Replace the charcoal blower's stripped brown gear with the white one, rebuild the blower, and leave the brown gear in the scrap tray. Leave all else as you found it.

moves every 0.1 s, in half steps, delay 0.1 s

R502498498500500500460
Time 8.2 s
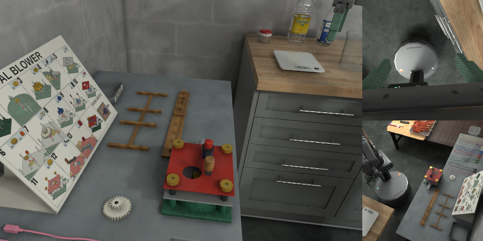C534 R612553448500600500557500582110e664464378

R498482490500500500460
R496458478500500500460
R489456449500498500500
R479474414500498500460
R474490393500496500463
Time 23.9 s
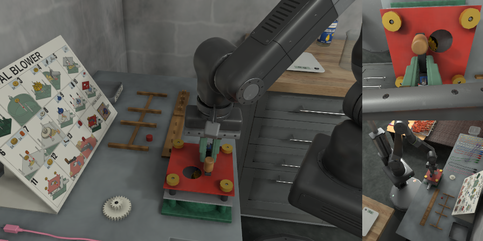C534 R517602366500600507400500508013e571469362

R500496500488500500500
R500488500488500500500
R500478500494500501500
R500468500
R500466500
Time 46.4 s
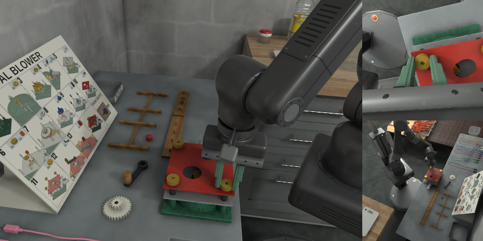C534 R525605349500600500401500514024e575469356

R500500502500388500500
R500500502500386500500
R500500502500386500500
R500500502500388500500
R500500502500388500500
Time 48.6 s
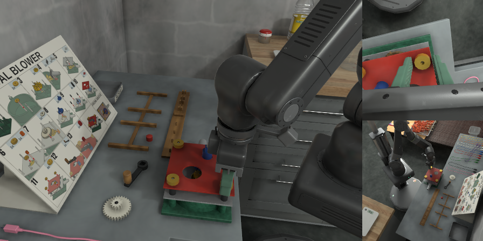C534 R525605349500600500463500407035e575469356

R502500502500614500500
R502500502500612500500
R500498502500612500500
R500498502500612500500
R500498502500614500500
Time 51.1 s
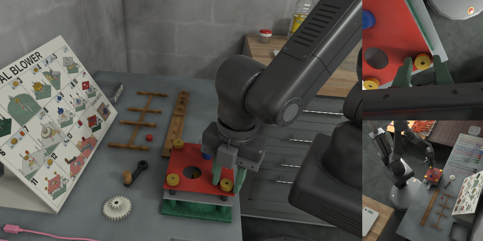C534 R525605349500600500587500451035e575469356

hold
R502500502500498500465
hold
hold
hold
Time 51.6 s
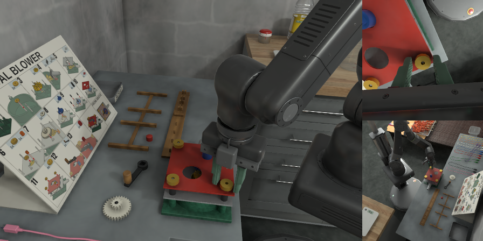C534 R525605349500600500587500451035e575469356

hold
hold
R500498500500494502500
R500498500500454502500
R500500500500410500500
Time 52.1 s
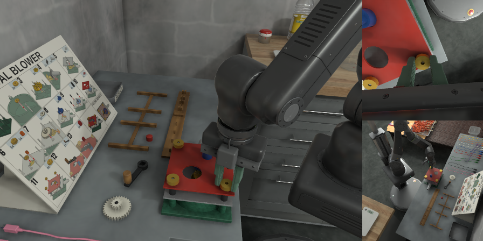C534 R525605349500600500590500457024e575469356

R500500500500390500500
R500498500500388500500
R500500500498388500500
R500500500498388500500
R500500500500388500500
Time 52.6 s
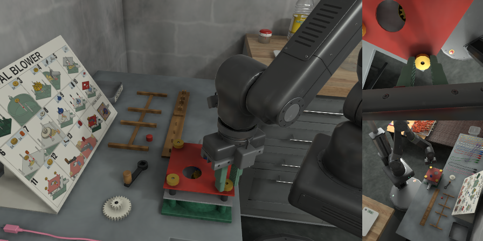C534 R525605349500600500584500554024e575469356

R500500500500386500500
R500500500500386500500
R500500500500388500500
R500500500500388500500
R500500500500388500500
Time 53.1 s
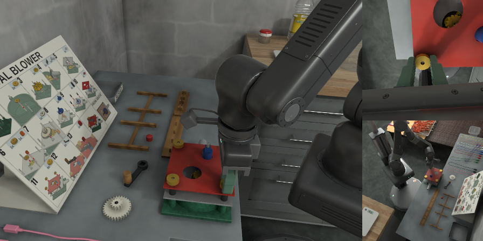C534 R525604348500600500495500600024e575468356

R500500500500386500500
R500500502500386500500
R500500502500388500500
R500500502500388500500
R500500500500388500500
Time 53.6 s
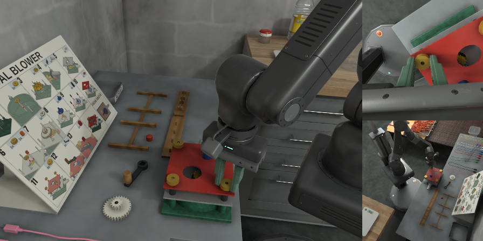C534 R525604348500600500410500545024e575468356

R500500500500388500500
R500500500500386500500
R500500502500386500500
R500500502500388500500
R500500502500388500500
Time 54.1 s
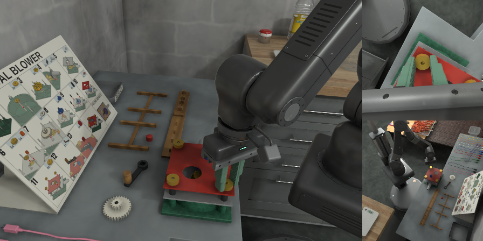C534 R525604348500600500417500444024e575468356

R500500500500386500500
R500500500500386500500
R500500500500388500500
R500500500500396500500
R500500500500434500500
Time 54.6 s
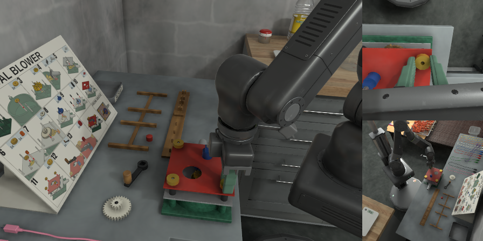C534 R525604348500600500507500400024e575468356

R500500500500476500500
hold
hold
R500500500500500500511
hold
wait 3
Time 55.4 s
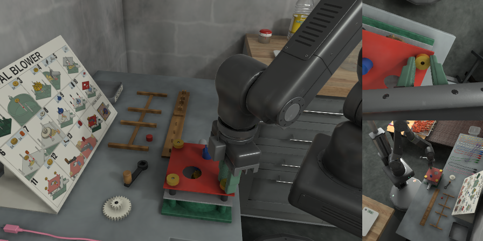C534 R525604349500600500528500404024e575468356

R500500502
R500500502500510500500
R502500502500548500500
R502498502500588500500
R502498502500608500500
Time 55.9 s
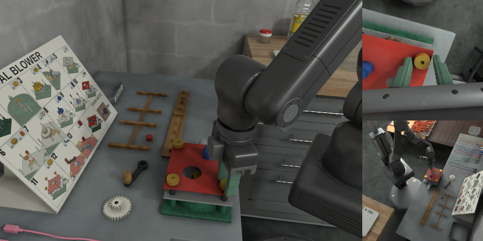C534 R525605348500600500513500401035e575469356

R500498502500614500500
R500500502500614500500
R502500502500612500500
R502500502500612500500
R500498502500612500500
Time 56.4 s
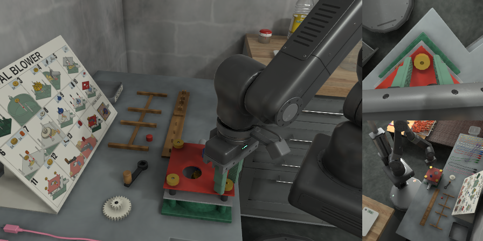C534 R525604348500600500421500439035e575469356

R500498502500612500500
R502500502500614500500
R502500502502614500500
R502500502502612500500
R500498500500612500500
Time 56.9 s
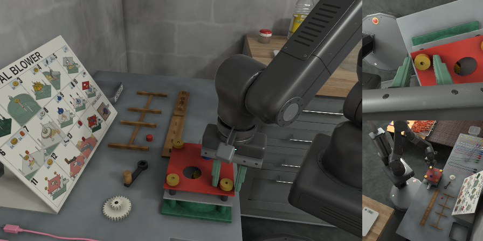C534 R525604349500600500408500539035e575469356

R500498500500612500500
R500500502500612500500
R502500502500612500500
R502500502500614500500
R502498502500614502500
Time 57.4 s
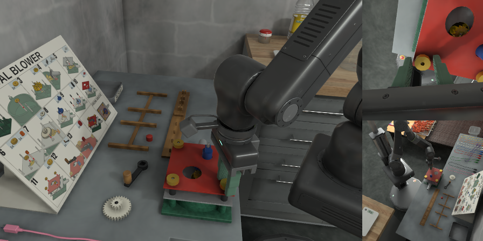C534 R525604348500600500488500599035e575469356

R500498502500612502500
R502498502500612500500
R502500502500612500500
R500500500500612500500
R500500500500614500500
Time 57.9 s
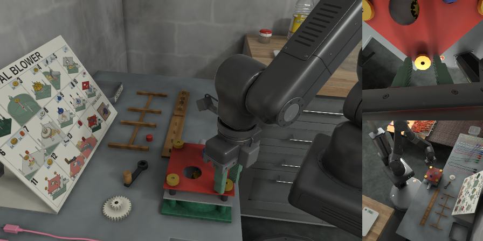C534 R525604349500600500581500559035e575468356

R500498502500614500500
R502498502500612502500
R502500502500604502500
R502500502500566500500
R500500502500524500500
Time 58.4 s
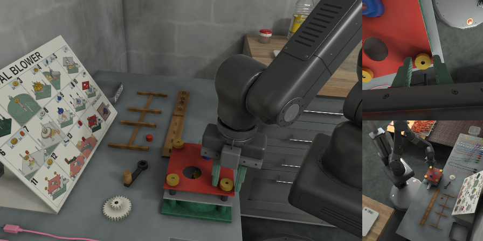C534 R525604348500600500592500460035e575469356

hold
hold
R502498502500500500465
hold
hold
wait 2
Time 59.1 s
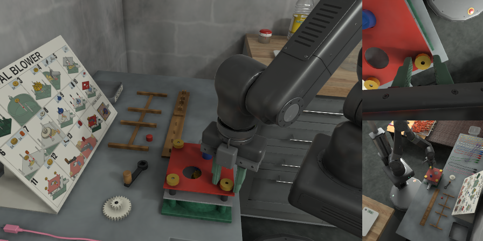C534 R525604349500600500587500451035e575469356

hold
R500500502498492500500
R500500500498452500500
R500500500500410500500
R500500500500390500500
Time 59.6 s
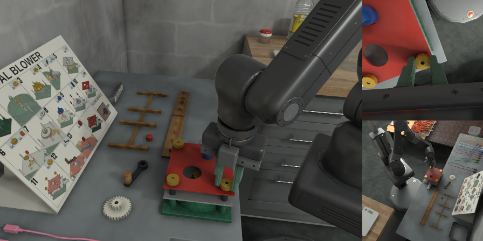C534 R525604348500600500593500464024e575468356

R500500500500386500500
R500500500498384500500
R500500500498384500500
R500500500500386500500
R500500500500386500500
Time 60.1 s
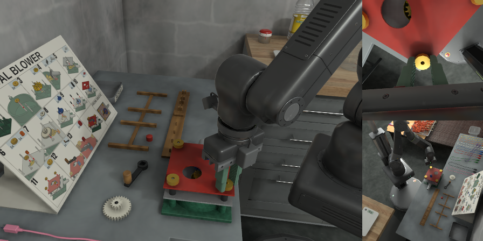C534 R525604348500600500577500564024e575468356

R500500500500386500500
R500500500500386500500
R500500500500386500500
R500500500500386500500
R500500500500386500500
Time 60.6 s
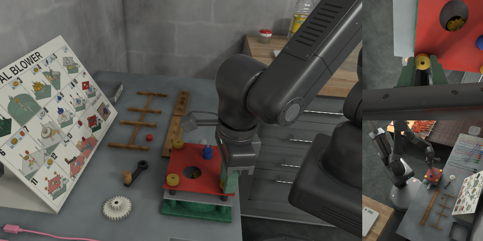C534 R525604349500600500482500598024e576468356

R500500500500386500500
R500500500500384500500
R500500500500384500500
R500500500500386500500
R500500500500386500500
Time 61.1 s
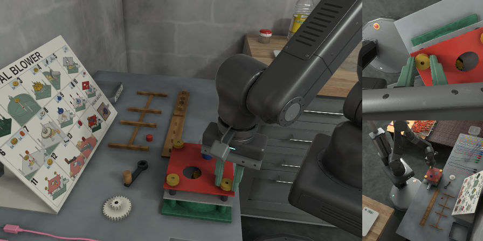C534 R525604349500600500405500530024e576468356

R500500500500386500500
R500500500500386500500
R500500500500386500500
R500498500500386500500
R500496500500386500500
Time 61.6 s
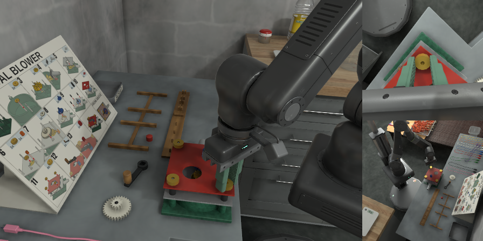C534 R525604349500600500428500431024e576468356

R500494500500394500500
R502494500500432500500
hold
hold
R500500502
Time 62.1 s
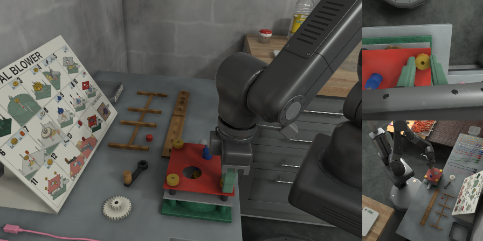C534 R525604348500600500492500400024e576468357

R500496502
R501476504500504500500
R502456510500512500500
R501446540500528500500
R498450573500542500500
R496470598500552500500
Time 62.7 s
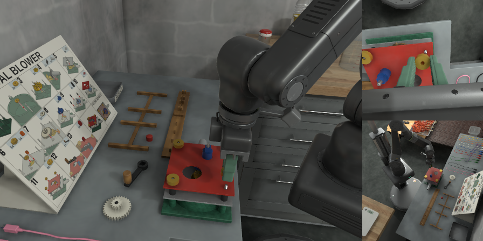C534 R525596352500600500481500402024e583465361

R495490612500560500500
R496500618502568498500
R496500618502572498500
R495500616502574500500
R495500614502576500500
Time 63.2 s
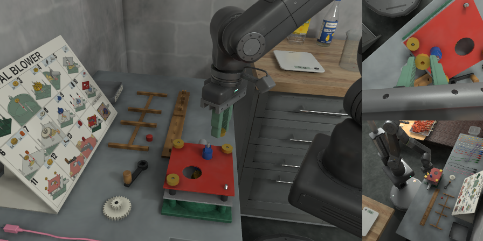C534 R524592381500600499431499428024e585464371

R496502610504576499500
R496502608504576499500
R496500608502576500500
R496500608502578500500
R494500610502578500500
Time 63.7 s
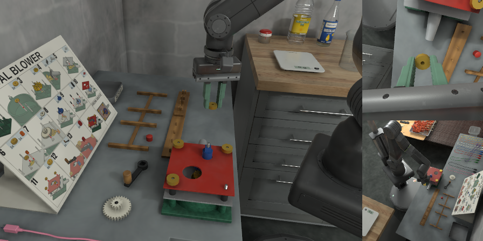C534 R523592410500600499400500491024e579466381

R494504610502576500500
R496514610502576500500
R497530604502574500500
R497562578500570500500
R497594545500564500500
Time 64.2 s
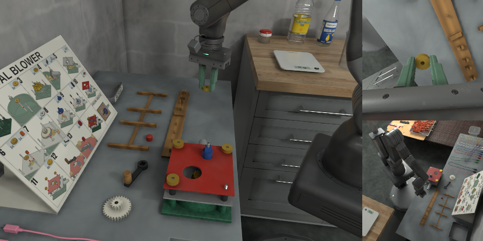C534 R522595440500600500418500558024e570471395

R499608518502556500500
R503604504502548500500
R504582497502534500500
R502558498500520500500
R502538498500510500500
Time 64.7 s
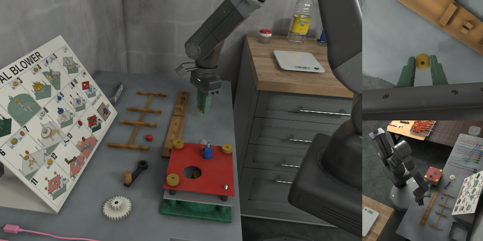C534 R521620446500600500455500589024e553483408

R502526498
R502512498
hold
hold
R502502500500500500511
hold
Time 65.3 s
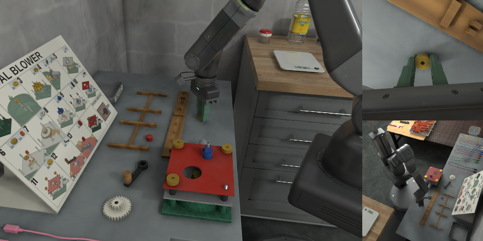C534 R521626446500600500459500591024e550487410

hold
hold
R502486500
R502462500500502500500
R502436498500508500500
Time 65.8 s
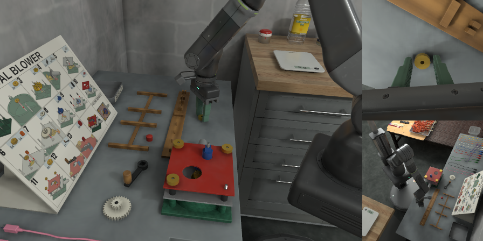C534 R521625446500600500459500591035e550487410

R502414498500514500500
R497404484500518500500
R491408459500522500500
R482432430500524500500
R478466408500526500500
